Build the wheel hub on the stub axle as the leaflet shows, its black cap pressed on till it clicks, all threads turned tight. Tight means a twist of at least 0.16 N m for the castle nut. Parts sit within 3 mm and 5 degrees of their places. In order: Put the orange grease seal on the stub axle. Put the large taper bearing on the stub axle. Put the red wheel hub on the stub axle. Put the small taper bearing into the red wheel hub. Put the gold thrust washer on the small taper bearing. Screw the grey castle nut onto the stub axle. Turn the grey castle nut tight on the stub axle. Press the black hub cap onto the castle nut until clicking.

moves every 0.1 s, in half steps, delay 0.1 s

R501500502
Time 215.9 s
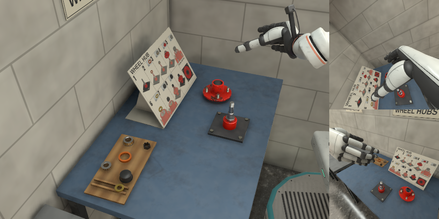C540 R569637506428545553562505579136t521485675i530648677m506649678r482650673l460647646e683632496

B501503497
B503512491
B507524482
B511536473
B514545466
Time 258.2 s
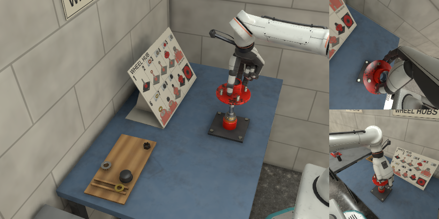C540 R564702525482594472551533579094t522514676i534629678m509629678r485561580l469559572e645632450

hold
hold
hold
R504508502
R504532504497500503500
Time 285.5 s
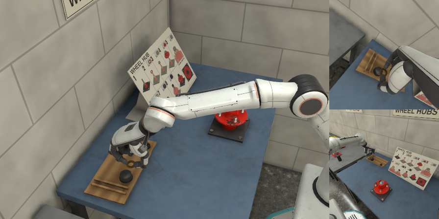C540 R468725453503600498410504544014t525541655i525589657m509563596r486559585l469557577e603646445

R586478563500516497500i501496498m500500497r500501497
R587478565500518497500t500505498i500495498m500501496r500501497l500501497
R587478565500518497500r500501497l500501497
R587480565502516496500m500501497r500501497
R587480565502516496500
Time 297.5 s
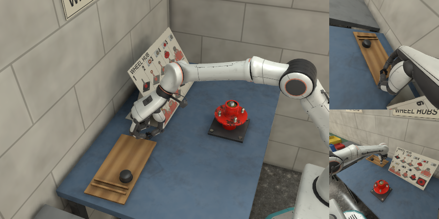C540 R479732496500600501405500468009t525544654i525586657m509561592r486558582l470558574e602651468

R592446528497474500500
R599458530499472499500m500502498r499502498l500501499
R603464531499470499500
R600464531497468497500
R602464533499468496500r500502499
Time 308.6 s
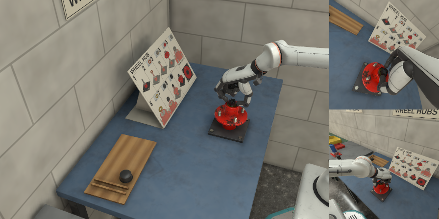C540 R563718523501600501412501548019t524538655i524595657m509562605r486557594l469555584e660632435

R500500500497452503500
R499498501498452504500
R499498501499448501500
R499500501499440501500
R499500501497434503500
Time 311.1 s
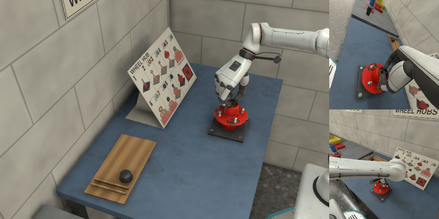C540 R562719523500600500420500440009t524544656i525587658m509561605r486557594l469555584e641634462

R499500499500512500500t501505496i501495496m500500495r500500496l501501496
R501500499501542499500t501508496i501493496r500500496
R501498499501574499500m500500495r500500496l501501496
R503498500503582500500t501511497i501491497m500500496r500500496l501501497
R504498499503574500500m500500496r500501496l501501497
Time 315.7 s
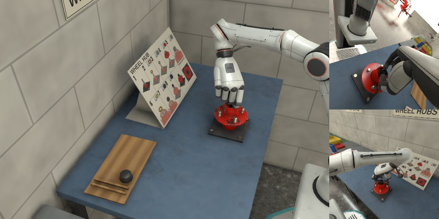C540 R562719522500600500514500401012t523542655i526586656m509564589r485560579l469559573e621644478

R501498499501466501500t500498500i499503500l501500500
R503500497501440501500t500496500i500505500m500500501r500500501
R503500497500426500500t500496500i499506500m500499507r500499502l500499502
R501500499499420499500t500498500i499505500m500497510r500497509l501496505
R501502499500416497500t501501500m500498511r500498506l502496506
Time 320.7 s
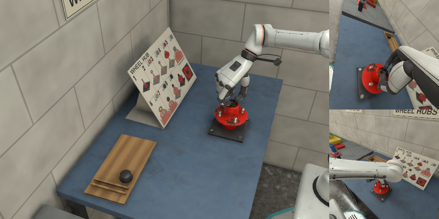C540 R562719523501600499407501464009t525544654i525587655m509562599r486557589l470556580e645632455

R501500499503576500500m500500496r500501496l501501497
R504502499503572500500i502491497m500500496r500501496l500501497
R504502499503564500500m500500496r500501496l500501497
R504502499503556500500m500500496r500501496l500501497
R504504499503550500500
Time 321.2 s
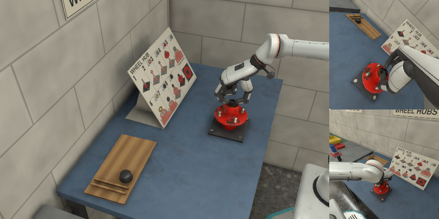C540 R562718523500600499404500527008t524545654i526588656m509562592r486558582l470558575e656632439

R504504499501548499500t501508497i501490496m500502498r499502498l500501498
R504504499503546497500
R504504499503544497500
R506504500501544499500m500501499r500502498l500500499
R506506500501544499500
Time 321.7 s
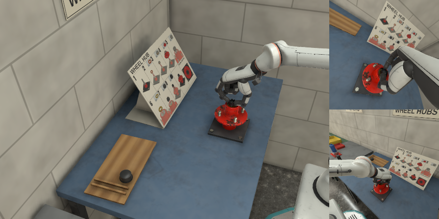C540 R562718523499600499427500568009t526545654i525588656m509564590r486561580l469559572e662633434

R507506499501542499500
R507504499500544497500
R507504499500548497500
R507504499500552497500
R507504499502554496500
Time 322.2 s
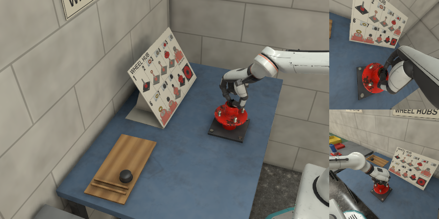C540 R562718523499600499459500591009t526546654i525588656m509564589r486561579l469559572e664633436

R506504500502558496500
R507504499500572497500
R507502499500588497500
R504502499500598497500
R503502497500602497500
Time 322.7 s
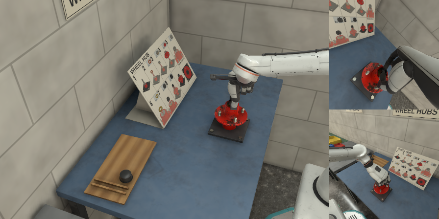C540 R563718523499600500530500595010t526545654i525587656m509564589r486561579l469559572e650632446

R503502497500604497500
R503502497499604496500
R503502497497604497500
R501502499499606499500
R501500499499606499500t499510497i502491495
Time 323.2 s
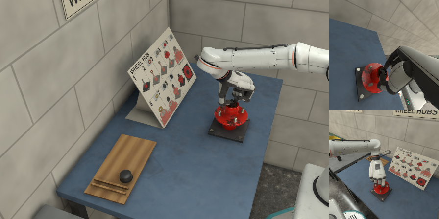C540 R563719522499600501596500527010t526544655i525586656m509564589r486561579l469559572e623638460

R501500499499604499500
R501502499497608500500
R500502500497606500500
R500500500497600500500
R501500499499588501500
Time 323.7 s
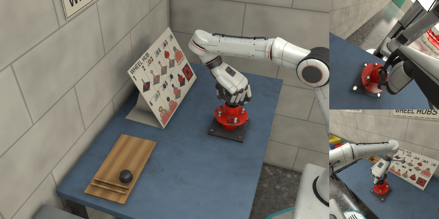C540 R562719522501600501571500429010t524544655i526586656m509564589r486561579l469559572e614646475

R501500499499582501500
R503500500499578501500
R503498500499578501500
R503498497500562503500
R503498497500532503500
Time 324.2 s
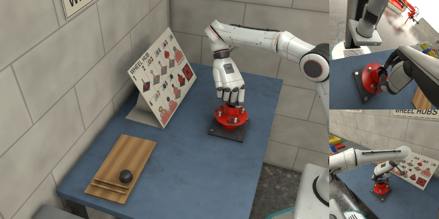C540 R562719522501600500517500401010t523544655i526586656m509564589r486561579l469559572e620645479

hold
hold
Rt502507498i501494497
R503498497501498501500t500503499i500498499
R503498497501494501500t500499500i500501500
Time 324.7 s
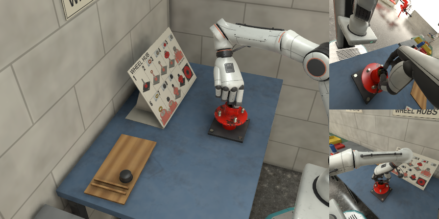C540 R562719522500600500514500401011t523543655i526586656m509564589r486561579l469559572e621644478

R503498497500484500500t500499500
R503498497499460501500t500498500i500502500
R503500497500436500500t500498500i500503500
R502500496500424500500t499495501i499506500m500499502r500499502l500499502
R500500497500418500500t500495500i499506500m500499508
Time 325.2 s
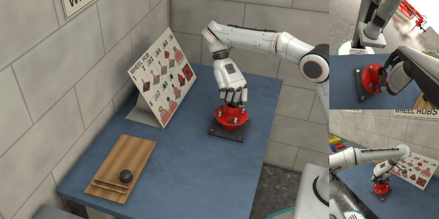C540 R562719522499600500555500416017t523539655i526590656m509564590r486561580l468559572e616646477

R501500499501416499500t501498499m500497511r500497508l501497507
R504500499501410499500t501501499i499502501m500498510r500498505l501499504
R504500499501400499500m500500507r500496506l501498508
R506500500501396499500m500501505r500499507l501499506
R506498500501396499500l501499505
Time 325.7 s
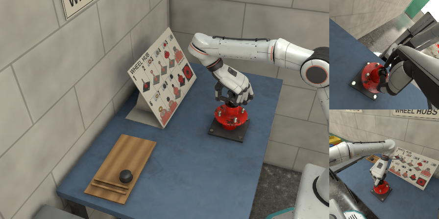C540 R563719522499600499600501500019t524538655i524595657m509562604r486557591l469555583e617642466

R506498500501396499500r500501504l501500502
R503498500501394499500
R501498501503394500500r500500501
R504498502501396501500
R504498502501398501500
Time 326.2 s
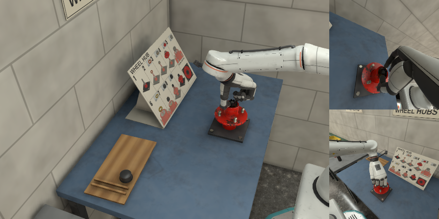C540 R563719522501600499562500578019t524538655i524595657m509562605r486557593l470556584e637633451

R501498501501400504500
R500498500501400504500
R503496500500402503500
R503498500500414503500
R500498500501434504500
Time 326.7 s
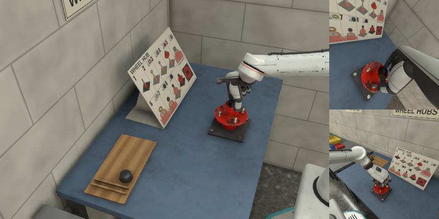C540 R563719523502600499477502597019t524538655i524595657m509562605r486557593l470556584e660632439

R500498500501446504500
R500498500501448504500
R501498501498450504500
R500498503498454504500
R499498501500456503500
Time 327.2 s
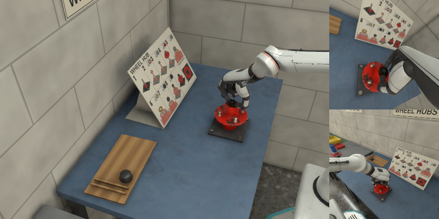C540 R563719523501600500434501575019t524538655i524595657m509562605r486557593l470556584e663633435

R500498500500456503500
R500498500500456503500
R500498503498456504500
R499498501497454503500
R499498501499452501500
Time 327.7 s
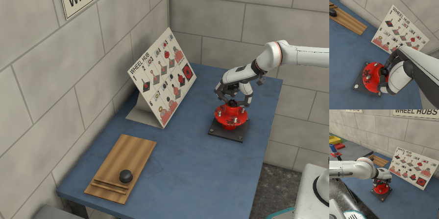C540 R563719523501600500409501541019t524538655i524595657m509562605r486557593l470556584e659632436

R499498501500452503500
R500498500498448504500
R500498500497440503500
R500500500497434500500
R500500500497428500500
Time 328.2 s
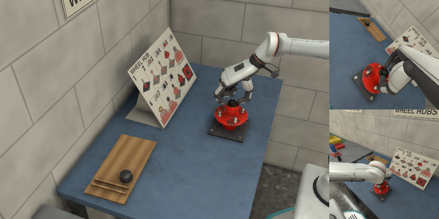C540 R562719522500600501401500488019t524538655i524595657m509562605r486557593l470556584e650632447

R500500500497418500500
R499500501497418500500
R500500503497448500500
R501500501496482498500
hold
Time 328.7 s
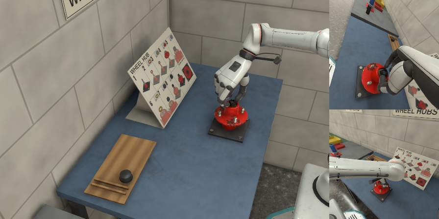C540 R562719523500600501421500439019t524538655i524595657m509562605r486557593l470556584e641634462

R501498499
Rt500503500i500497500
R501498499500500500500t501509500i501491500
Rt501512500i502488500
Rt500509500i501494500
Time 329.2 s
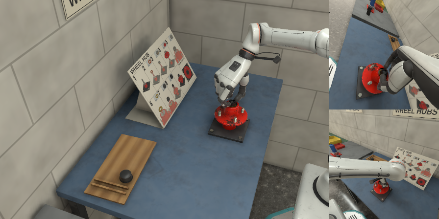C540 R562719523500600500421500439010t524544655i525587657m509562605r486557593l470556584e640634462

R500500497500502500500t500496499i500499499
R500502497500504500500t500500497i500496497m500500498r500500499l500500499
R499500499500512500500t501504496i501492495m500499495r500500496l501500496
R500498500500542500500t501509496i502491495
R503498500501574499500i502492496m500500495r500500496l501501496
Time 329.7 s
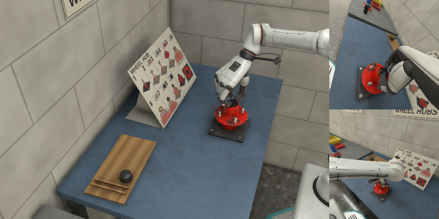C540 R562719523501600499409500458010t525543653i525586656m509561600r486557590l470556581e643633459

R504498499503582500500t501511497i502490496m500500495r500500496l501501496
R504500499503576500500r500500496
R504500499503570500500i501489496m500500496r500501496l500501497
R504502499503564500500t501509497m500500496r499501496l500501497
R504502499503554500500
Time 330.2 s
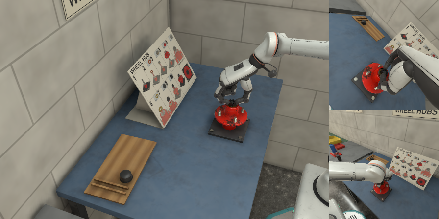C540 R562719523500600499403501524009t525544654i525587657m509561593r486557583l470558575e655632441

R506504500503548500500i502488495m500501496r499501497l500501497
R507504499501546499500
R507504499501546499500
R507504499503546497500m500502499r500502498l500501499
R507504499503544497500
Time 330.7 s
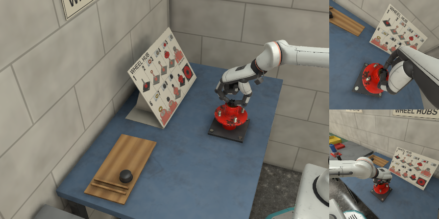C540 R562718523500600500420500560009t525545654i525587657m509563590r486559581l469559573e662633434

R507504499501544499500
R507504499500544497500r500502499
R509504498500544497500
R509504498500548497500
R509504498500552497500
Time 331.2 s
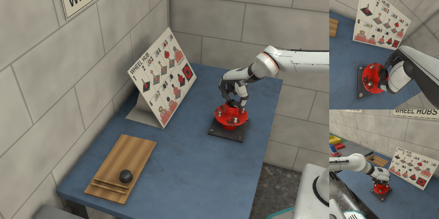C540 R562718523499600500457500590010t526545654i525587657m509564589r486561579l469559572e664633436

R507504499500552497500
R507504499500560497500
R509504498502576496500
R509502498502590496500t499507498i503487494
R506502498500598497500
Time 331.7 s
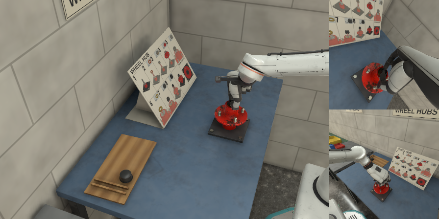C540 R563719523499600500516500599010t526544654i525587657m509564589r486561579l469559572e654631444

R504502496500600497500
R502502496499604496500
R502502496499606496500
R500502497497604497500
R500502497499604499500
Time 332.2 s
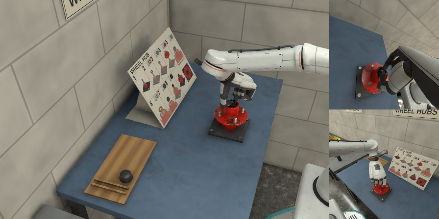C540 R563719522499600501591500542010t525543655i526585657m509564589r486561579l469559572e627636457

R500502497499606499500
R500502497499606499500
R499502499497606500500t500510496
R500502500497604500500
R500500500497596500500
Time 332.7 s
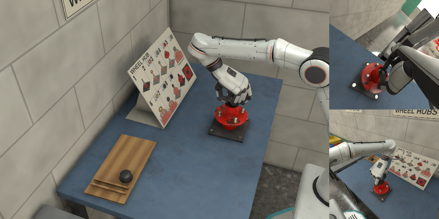C540 R563719522500600501585500447011t524543655i526585657m509564589r486561579l469559572e614645473

R500500500499586501500
R500500500499582501500
R503498500499580501500
R503498500500576503500
R503498500500556503500
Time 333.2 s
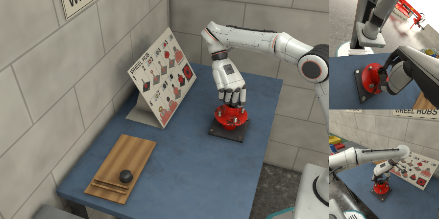C540 R562719522502600501524500403011t523542654i526585657m509564589r486561579l469559572e619645479

R503498500498524504500
Rt503510497i501490495
hold
Ri501491495
Rt501504499i501496498
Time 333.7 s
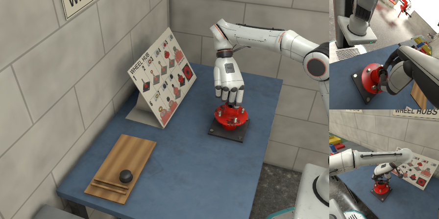C540 R562719522500600500513500401011t524543654i526585657m509564589r486561579l469559572e621644479

R503500497500498500500t499500500i501500500
R503500497500494500500t499499500i500501500
R501500499501490501500t500498500i500502500
R501498499501468501500t500498500i500503500
R503498497500442500500t500496500i500504500
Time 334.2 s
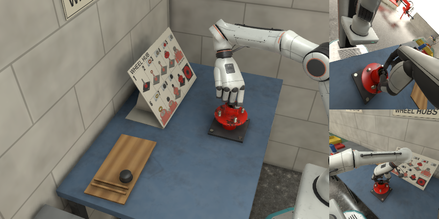C540 R562719522499600500525500403015t524540655i526587657m509564589r486561579l469559572e620645478

R503500497500426500500t500495500i499508500m500498507r500498506l501498505
R501502499500418500500t500497500i498507500m500499508r500498505l500498504
R501500499500416497500t500501500m500500508r500497509l501497508
R503500497500412497500m500500508r500499506l500499505
R504500499501402499500t501502500m500499507r500500505l500500504
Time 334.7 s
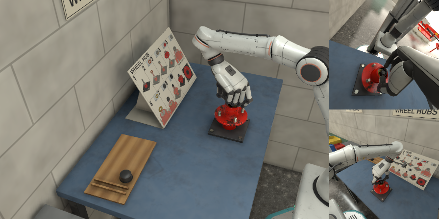C540 R563719522499600499590501456020t523538655i524595657m509563601r486558589l469556581e614645473

R504498499501394499500m499499505r500500503l501500502
R504498499501396499500r500500503l501500502
R506498500501396499500m500500501l501500502
R504498502501394499500i500499499m500500501r500499502l500500502
R504498502501396501500
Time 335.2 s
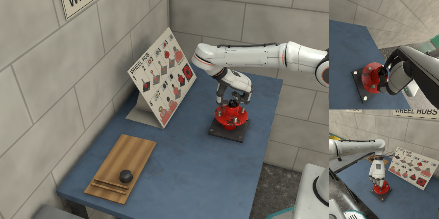C540 R563719522501600499586500551019t524538655i524595656m509562605r486557593l469556584e626637458

R503498500501394501500l501499501
R503496500501396501500
R501498501501398501500
R501498501500402503500
R503498500500404503500
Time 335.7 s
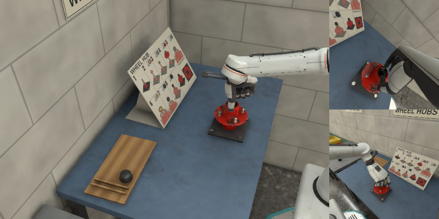C540 R563719523502600499516501599019t524538655i524595656m509562605r486557594l470555585e652631445

R501498499501410504500
R501498499500428506500
R500498500500444506500
R501498501501450504500i500500501
R501498501500450503500
